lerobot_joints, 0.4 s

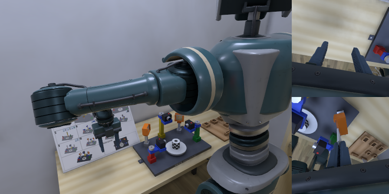R joints 85 20 -98 97 -90 91 31, 397 -63 216, -15 -16 -98, 72 -69 0, 3. L joints 95 81 -121 117 78 -66 37, 341 381 162, 0 0 -100, -3 -100 0, 56. Torso joints 476. Base. Camera -294 522 662, 81 -43 -40, -49 -87 -6
{"right_j1.pos": 84.6, "right_j2.pos": 19.8, "right_j3.pos": -98.3, "right_j4.pos": 96.8, "right_j5.pos": -89.7, "right_j6.pos": 91.2, "right_j7.pos": 31.1, "right_grip.pos": 2, "left_j1.pos": 94.7, "left_j2.pos": 81.3, "left_j3.pos": -121.4, "left_j4.pos": 117.1, "left_j5.pos": 77.6, "left_j6.pos": -66.1, "left_j7.pos": 36.7, "left_grip.pos": 51, "t1.pos": 476.1, "forward.pos": 0.0, "left.pos": 0.0, "turn_left.pos": 0.0}

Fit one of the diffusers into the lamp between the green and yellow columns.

{"right_j1.pos": 83.6, "right_j2.pos": 17.7, "right_j3.pos": -98.5, "right_j4.pos": 93.6, "right_j5.pos": -90.5, "right_j6.pos": 90.2, "right_j7.pos": 31.1, "right_grip.pos": 0, "left_j1.pos": 94.7, "left_j2.pos": 81.4, "left_j3.pos": -121.4, "left_j4.pos": 117.1, "left_j5.pos": 77.6, "left_j6.pos": -66.1, "left_j7.pos": 36.7, "left_grip.pos": 51, "t1.pos": 476.1, "forward.pos": 0.1, "left.pos": -0.1, "turn_left.pos": 0.0}
